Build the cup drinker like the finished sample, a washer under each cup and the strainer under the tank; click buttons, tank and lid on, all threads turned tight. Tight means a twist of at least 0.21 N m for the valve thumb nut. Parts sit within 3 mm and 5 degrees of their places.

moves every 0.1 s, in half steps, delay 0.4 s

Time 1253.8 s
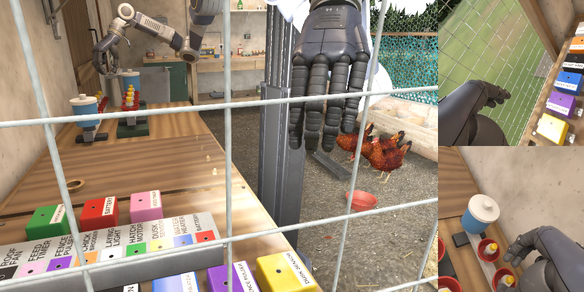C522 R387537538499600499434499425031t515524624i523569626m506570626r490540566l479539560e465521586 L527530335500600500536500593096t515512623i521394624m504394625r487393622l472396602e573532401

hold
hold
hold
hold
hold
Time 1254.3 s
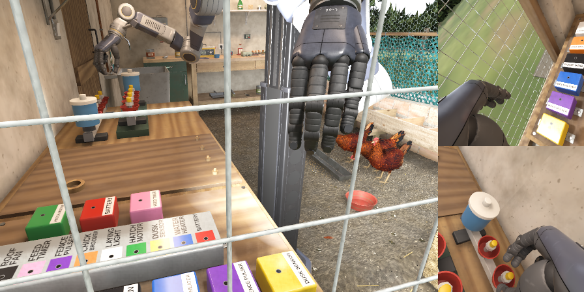C522 R387537538500600500434500425031t515524624i523569626m506570626r490540566l479539560e465521586 L527530334500600500536500593096t515512623i521394624m504394625r487393622l472396602e574532401

hold
hold
hold
hold
hold
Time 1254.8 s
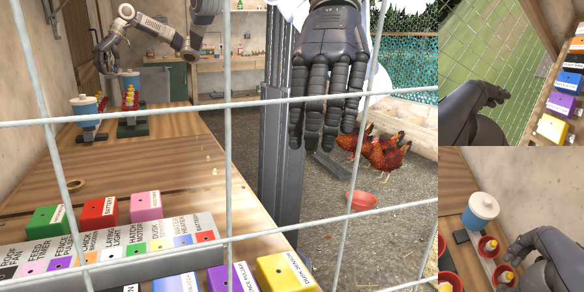C522 R387537538500600500434500425031t515524624i523569626m506570626r490540566l479539560e465521586 L527530334500600500536500593096t515512623i521394624m504394625r487393622l472396602e573532401

done
